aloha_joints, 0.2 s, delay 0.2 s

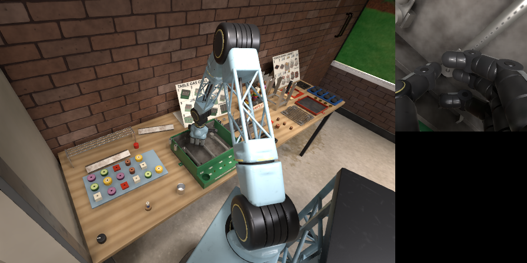R joints 43 47 2 112 -29 13 -127, 535 -444 53, 7 -17 -98, -40 90 -19, 16, tips 0 -42 179, 30 -15 153, 0 -3 169, -30 -19 145. Torso joints 593. Base. Camera 106 316 947, 37 -63 -68, -82 -57 9
[0.747, 0.826, 0.038, 1.947, -0.513, 0.225, -2.218, 0.11, 0.000, -0.042, 0.179, 0.030, -0.015, 0.153, 0.000, -0.003, 0.169, -0.030, -0.019, 0.145, 0.593, 0.000, 0.000, 0.000]

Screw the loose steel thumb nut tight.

[0.713, 0.848, 0.007, 1.901, -0.434, 0.272, -2.100, 0.01, 0.000, -0.028, 0.177, 0.030, -0.015, 0.154, 0.000, -0.014, 0.162, -0.030, -0.019, 0.146, 0.592, 0.000, 0.000, 0.000]
